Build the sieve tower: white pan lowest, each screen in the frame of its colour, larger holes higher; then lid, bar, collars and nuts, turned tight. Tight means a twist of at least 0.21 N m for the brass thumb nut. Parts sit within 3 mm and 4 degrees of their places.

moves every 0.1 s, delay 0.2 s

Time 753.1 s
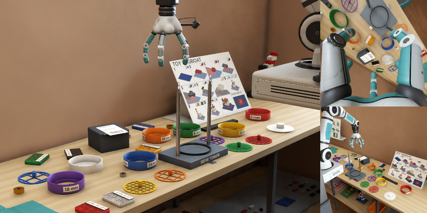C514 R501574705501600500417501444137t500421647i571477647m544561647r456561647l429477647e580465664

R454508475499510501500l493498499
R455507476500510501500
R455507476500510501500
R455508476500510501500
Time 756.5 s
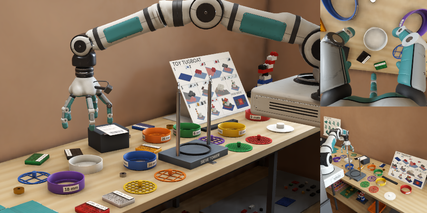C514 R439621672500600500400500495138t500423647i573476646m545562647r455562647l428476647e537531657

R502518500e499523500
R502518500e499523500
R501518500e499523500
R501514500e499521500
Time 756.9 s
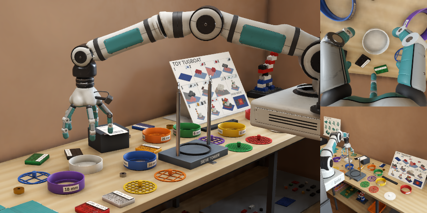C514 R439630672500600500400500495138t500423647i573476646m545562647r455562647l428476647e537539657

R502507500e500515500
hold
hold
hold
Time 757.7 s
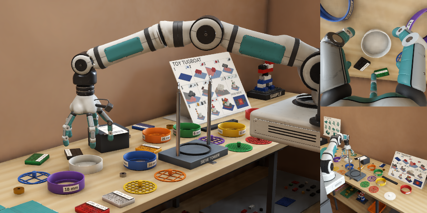C514 R439634672500600500400500495138t500423647i573476646m545562647r455562647l428476647e537545657

R501524497i495502500m498497500l504501500
R501525497i495502500m497496500r503496500l505502500
R502524498i495502500m497496500r503495500l506502500
R502520500t500501500i494502500m497496500r503495500
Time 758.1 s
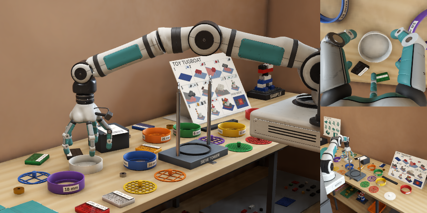C514 R439644671501600499400500495128t500429647i568478646m543559647r457559646l432478646e535550657

R501515500t500502500i494502500m497496500r503495500l505502500
R501510500t500503500i494501500m497496500r503495500l506502500
R502505500t500504500i494501500m497496500r504495500
Rt500504500i495502500m500499500r501500500l505502500
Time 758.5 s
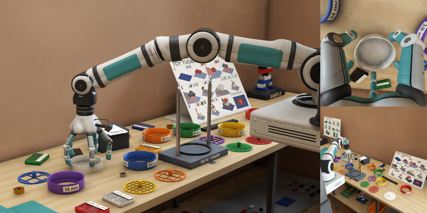C514 R439652671500600499400500495119t500430647i561480646m539554647r461553646l438480646e534555657

Rt500504500i499501500l505502500
Rt500504500l501500500
Rt500504500
Rt500504500
Rt500504500
hold
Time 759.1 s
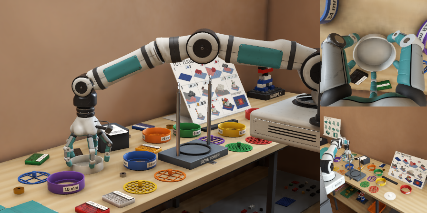C514 R439652671500600499400500495113t500438647i560481646m539554646r462553646l441481646e534555657

Rt500503500
Rt500501500i497501500m498497500r502497500l503501500
Rt500505500i490503500m494492500r506491500l510503500
R501495500t500510499i484505499m490486500r510486500l516505499
R502488500t500512498i482506498m489485499r511485499l517506498
R502476500500501500500
R504466500500502500500t500511499
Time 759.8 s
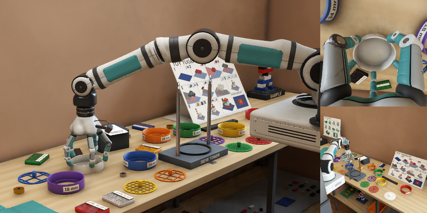C514 R439650671500600499400500495108t500441646i558481646m538552647r463551647l443482646e535553657

R509456502500505500500t500512499i485505498m490487498r510486498l516505498
R517451505500507500500t500512499i487504498m492489498r508489498l513504498
R519460506500507500500t500499501i502500502m500501501r499501501l498499502
R512482504t500497502i503499503m501502502r498502502l496498503
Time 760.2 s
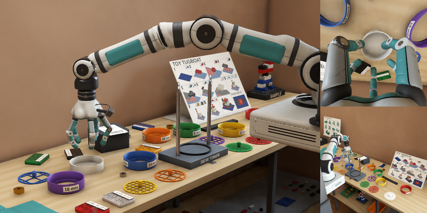C514 R443632672500600500400500502066t500458645i536488644m525534645r476533645l464489644e539538657

R504497501t500500502i501500503m500500502r500500502l499499503
Ri497501501l503501501
Rt500505500i495501500m497496500r503497500l505502500
Rt500505500i495502500m497496500r503496500l505502500
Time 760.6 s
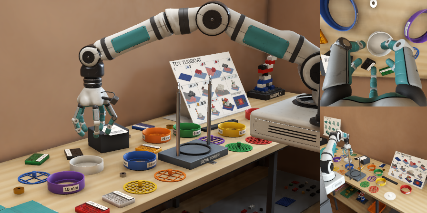C514 R445628673500600499400500505067t500458647i537488647m524534647r476533646l463488647e541534657

Rt500505500i495502500m497496500r503496500l505502500
Rt500505500i495502500m497496500l505502500
Rt500505500i495502500m497496500r503496500l505502500
Rt500505500i495502500m497496500r503496500l505501500
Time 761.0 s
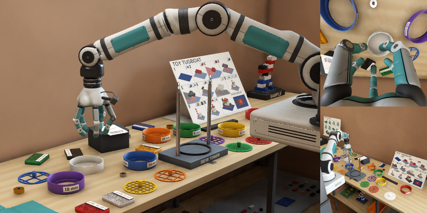C514 R445628673500600499400500505056t500464647i532490647m521529647r479529646l468490647e541534657

Rt500505500i495501500m497496500r503496500l505501500
Rt500505500i495501500m497496500r503496500l505501500
Rt500505500i495501500m497496500r503496500l505502500
Rt500505500i495502500m497496500r503496500l505502500
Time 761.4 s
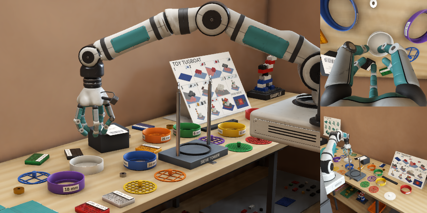C514 R445628673500600499400500505045t500469647i527491647m518525647r482525646l473491647e541534657

Rt500505500i495502500m497496500r503496500l505502500
Rt500505500i495502500m497496500r503496500l506502500
Rt500505500i495502500m497496500r503496500l506502500
Rt500505500i494502500m497496500r503496500l506502500
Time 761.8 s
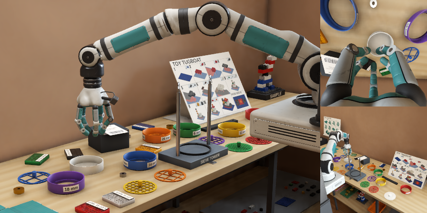C514 R445628673500600499400500505032t500477647i521493647m515520647r486520647l480493647e541534657

Rt500505500i494502500m497496500r503496500l506502500
Rt500505500i494502499m497496500r503496500l506502499
Rt500505500i494502499m497496500r503496500l506502499
Rt500505500i495501500m497495500r503495500
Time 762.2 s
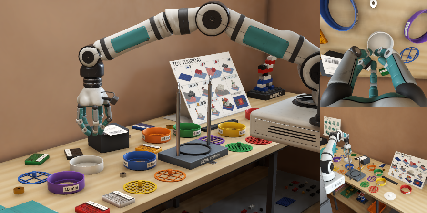C514 R445628673500600499400500505021t500483647i514496647m511516647r489516647l486496647e541534657

Rt500505500i497501500m497495500r503495500
Rt500505500m497495500r503495500
Rt500503498i496501498m498497498r502497498l503501498
Rt500501499i497501499l503501499
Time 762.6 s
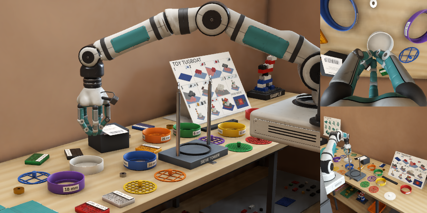C514 R445628673500600499400500505010t500488647i510497647m508511647r492511648l490497647e541534657

R501499500t500481503i517494504m510514503r489514503l483494504
R500500499t500457504i541486505m527537504r473536504l458486505
R500500499501500501500t500441499i560480499m535548500r467545501l440480499
R500499499i549484496m529539496r472539496l451484496
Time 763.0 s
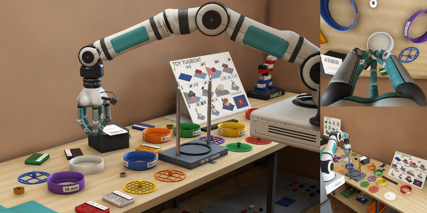C514 R445628673500600499400500505042t500469651i524492651m517523650r483523650l476492650e541534657

Rt500475495
R500498499t500491498r492511497l488496497
hold
R500499499
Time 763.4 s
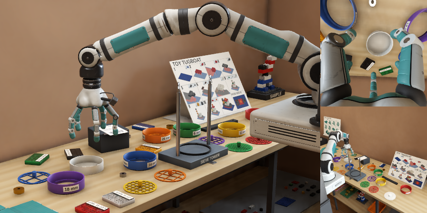C514 R444628672500600500400500505135t500424647i572477647m545561647r456560647l429477647e541534657

R500499499
R500499499
R499499499
R499499499
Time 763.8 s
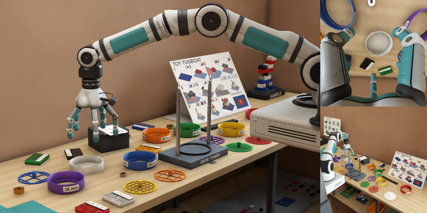C514 R444628672500600500400500505137t500423647i573476647m546562646r455562647l427476647e541535657

R499499498
R499500498
R498500498
R498501498
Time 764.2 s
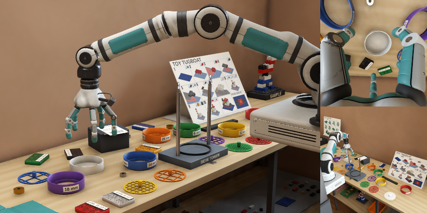C514 R443629671500600500400500505137t500423647i573476647m546562646r455562647l427476647e540536656

R499502498
R499502498
R499502498
R499503498
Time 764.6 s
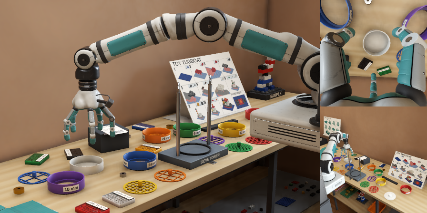C514 R441630670500600500400500505137t500423647i573476647m546562646r455562647l427476647e539539656

R500503499
R500502499
R501502500
R501503500
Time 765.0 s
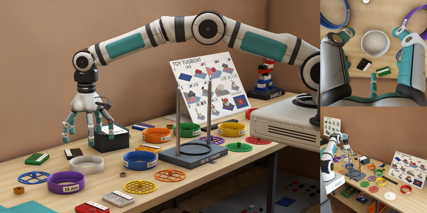C514 R440631670500600500400500505137t500423647i573476647m546562646r455562647l427476647e538540656

R501503500
R501502499
R502501499
R502501500
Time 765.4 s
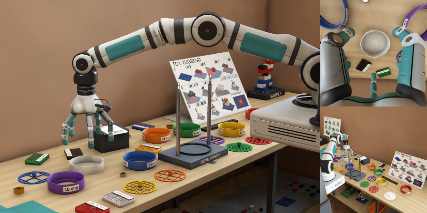C514 R440633669500600500400500505137t500423647i573476647m546562646r455562647l427476647e538542656

hold
R501500500
hold
R502499500
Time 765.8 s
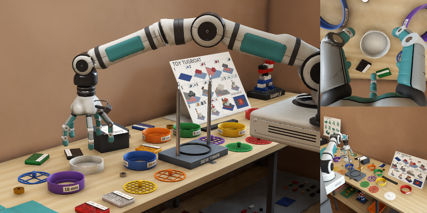C514 R440634669500600500400500505137t500423647i573476647m546562646r455562647l427476647e538542656

hold
hold
hold
R501508500499500500500t500504500i498501500m498497501r501499500l502501500
R501517500t500506500i495502500m496495501r503497500l505502500
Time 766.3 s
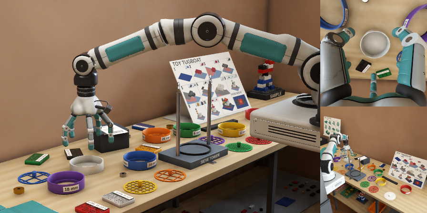C514 R440634669500600500400500505137t500423647i573476647m546562646r455562647l427476647e538542656

R501523500
R501524500500500500500i495502500r503496500l505502500
R502523499i495502500m498497500r502496500l505501500
R501520500t500501500i495501500m498497500r502496500l505501500
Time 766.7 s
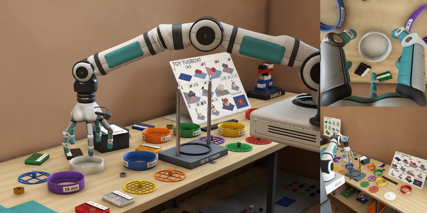C514 R440641669500600499400500505129t500428647i569478647m543558647r457560647l431478647e536546656

R501515500t500502500i495501500r503496500l505501500
R502510500t500503500i495501500m498497500r503496500l505502500
R502504500t500504500i495502500m498497500r503496500l505502500
Rt500504500i495502500m500501500r503496500l505502500
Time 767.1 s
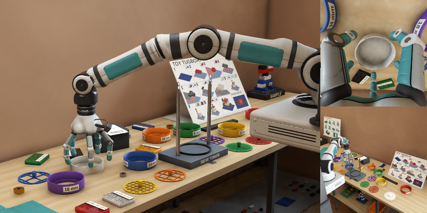C514 R440651669500600499400500505122t500430647i564479647m540555647r460555647l437479646e535552656

Rt500504500i495502500r503496500l505502500
Rt500504500i499500500r500501500l505502500
Rt500504500r500501500l501500500
Rt500503500
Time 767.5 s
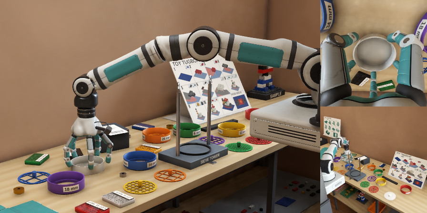C514 R440652669500600499400500505115t500434647i559481647m540555647r462552647l442481646e535553657

Rt500503500m501501500
hold
Rt500503500
Rt500503500
Rt500504500
R501495500t500501500i497501500m499498500r502497500l504501500
R502489500t500505500i490504500m495493500r506491500l510503500
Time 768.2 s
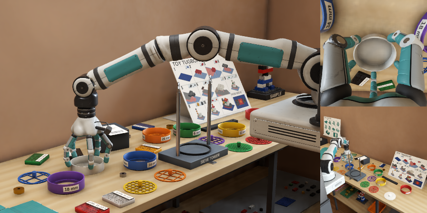C514 R440652669500600499400500505113t500441647i560480646m541556647r462553647l442481646e535553657

R502478500500501500500t500510499i483506499m490486500r510485499l516505499
R503469500500502500500t500513498i482506498m489485499r511485498l517506497
R508459502500504500500t500499500i501500500m501501499r499500500l499500500
R513453504500506500500t500498501i503499501m503504500r498503501l497499501
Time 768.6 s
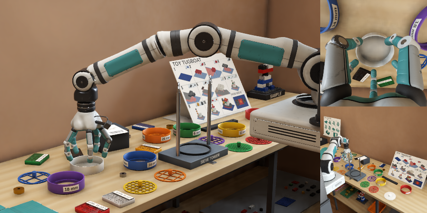C514 R440643669500600499400500506087t500451646i545485646m532545647r471540646l457486645e536547656

R521452506500506500500t500501501i502499501m502502500r499501501l499499502
R529456508500507499500i496501500m497496500r503496500l504501501
R533459510500507499500t500505500m497496500
R535462511500508500500t500505500i495501500m497496500r503496500l505502500
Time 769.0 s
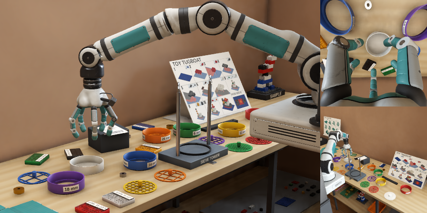C514 R449623672500600500401500516088t500452647i546485646m534546647r470541647l456485647e544527657

R536462511500508500500t500505500i496501500m497496500r503496500l505502500
R537462511500508499500t500505500i496501500m497496500r503496500l505502500
R537463511500508499500t500505500i496502500m497496500r503496500l505502500
R537463511500508499500t500505500i496502500m497496500r503496500l505502500
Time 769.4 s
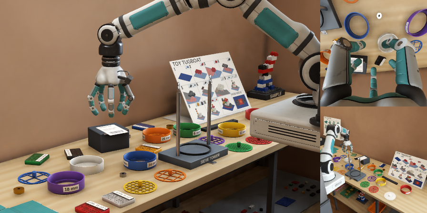C514 R464607677500600500404500528076t500458647i541486646m530541647r474536647l461488647e559509657

R536462511500508499500t500505500i496502500m497496500r503496500l505502500
R536462511500508499500t500505500i496501500m497496500r503496500l505502500
R537463511500508500500t500505500i496501500m497496500r503496500l505501500
R538464511500508500500t500505500i496501500m497496500r503496500l505501500
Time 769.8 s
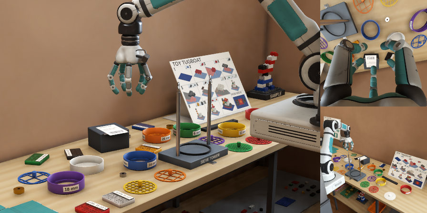C514 R480590682500600500408500540064t500464647i537488646m527537647r477532646l467490647e574497657

R539466511500508499500t500505500i496501500m497496500r503496500l505501500
R541468512500508499500t500505500i496501500m497496500r503496500l505502500
R543472513500508499500t500505500i496501500m497496500r503496500l505502500
R545476514500508499500t500505500i496501500m497496500r503496500l505502500
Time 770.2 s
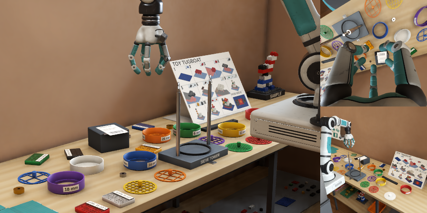C514 R497576687500600500414500551053t500470647i532489646m524532647r480527646l473491647e591488655

R547482514500507500500t500505500i496501500m497496500r503496500l506502500
R549489514500507500500t500505500i496501500m497496500r503496500l506502500
R549499515500507499500t500505500i496502500m497496500r503496500l506502500
R546509514500507499500t500505500i496502500m497496500r503496500l506502499
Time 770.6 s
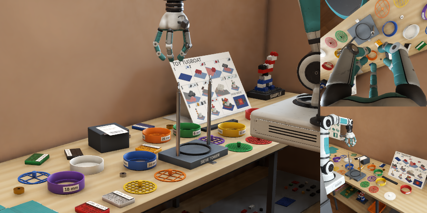C514 R515568693499600500419500559042t500476647i528491646m521528647r483523647l478493647e604484652

R535526510500506499500t500505500i496502500m497496500r503496500l506502499
R521540506500504499500t500505500i496501500m497496500r503496500l506502500
R509548503t500505500i496501500m497496500r503496500
R503551501500501500500t500505500i495501500m497495500r503496500l505501500
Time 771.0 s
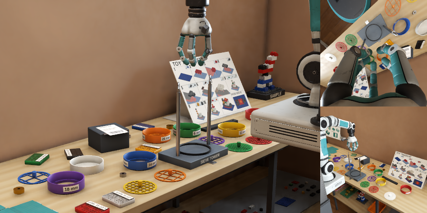C514 R532579698500600499426501567029t500482647i523493646m517523647r487518647l486495647e614483648

R501552500t500505500i495501500m497495500r503496500
R501551500t500505500i495501500m497495500r503496500
R502550500i495502500m496495500r503495500
R502550500i495502500m496495500r503495500
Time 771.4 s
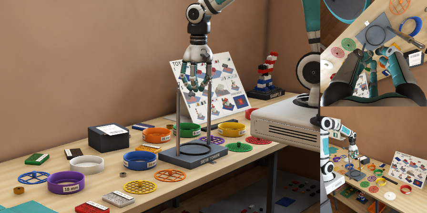C514 R533602698501600499427501568018t500488647i518494647m513518647r490514647l489497647e605484654

R501548500i495502500m496495499r503495499
R501543500i495502500m496495499
R501532500i495502500m496495500r502497499
R502521500m497496500l502500499
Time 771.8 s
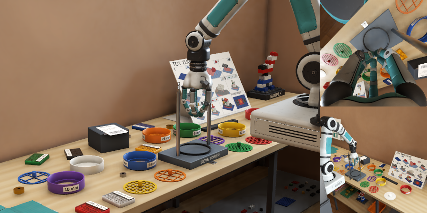C514 R533622698501600499427501568010t500489648i514496647m510513647r493510647l489497647e596487660

R502510500i497501499
R502503500
hold
hold
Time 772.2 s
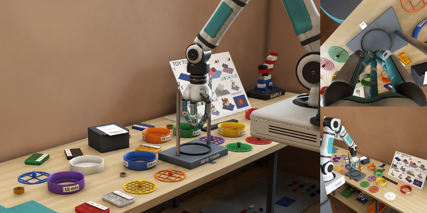C514 R533630698500600499427501568007t500489648i512496648m507510647r493510648l489497647e590490664

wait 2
R501496500t500500499i499500499m499499499r500500499l500500499
R501493500t500496499i503499499m501502499r498502499l497499499
R501490500t500493499i506498499m504505499r496505499l493498499
R502485500t500491499i509498499m505508499r495507499l491497500
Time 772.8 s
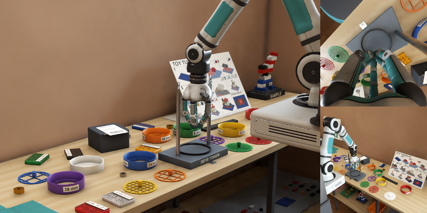C514 R533629698500600499427501568009t500488647i512496647m507510647r492510647l488496647e590490663

R502475500t500489500i511497500m507509500r494509500l489496500
R501464500t500489500i511496500m507510500r493510500l489496500
R501455500t500489500i511496500m507510500r493510500l488496500
R501449500t500489500i511496500m507510500r493510500l488496500
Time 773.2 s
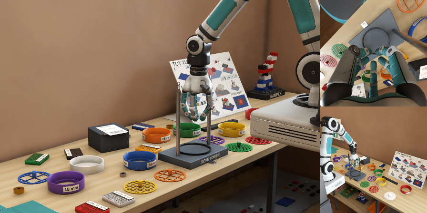C514 R533618698500600499427500568031t500475647i523493646m514519646r486519646l478493646e597487659

R501447500t500489500i512496500m507510500r493510500l488496500
R501447500t500489500i512496500m507510500r493510500l488496500
R501447501t500489500i512496500m507510500r493510500l489496500
R499448500t500489500i512496500m507510500r493510500l489496500
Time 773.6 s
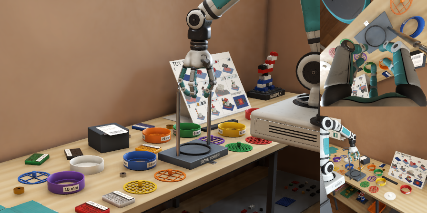C514 R533595698500600500427500568059t500462646i536488646m522530646r478530646l464488646e609483652

R489453497t500488500i511496500m507510500r493510500l489496500
R476461493t500488500i511497500m507510500r493510500l488496500
R463480489t500489500i511497500m507510500r493510500l488497500
R454497486t500489500i512497500m507510500r493510500l488497500
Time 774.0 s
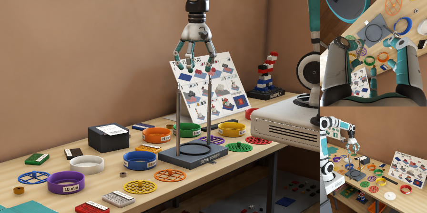C514 R528574696500600500427500568088t500447647i549484646m530542646r470542646l451484646e613483649

R452510485t500489500i512496500m507509500r493510500l489497500
R453516486t500489500i511496500m507509500r493509500l489496500
R455520486t500489500i511496500m507509500r493509500l489496500
R456522486t500490500i510497500m507509500r493509500l490496500
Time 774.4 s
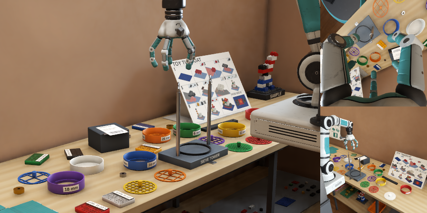C514 R506577690501600500427501568116t500433647i563480647m539553646r461554646l437480646e597486654

R457524487
R458526487
R458526487r499501500
R458526487l499500500
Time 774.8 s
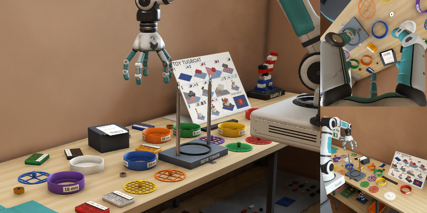C514 R486588684501600499427501568137t500424647i572477647m545562646r455562647l428476646e579494657

R458526487
R458525487
R459525487
R459526487
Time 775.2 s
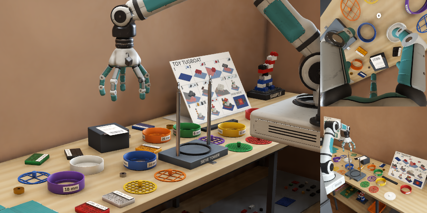C514 R467600677501600499427501568137t500423647i573477647m545562646r455562647l427476646e562506657

R459526487
R460528488
R465533489
R472539491
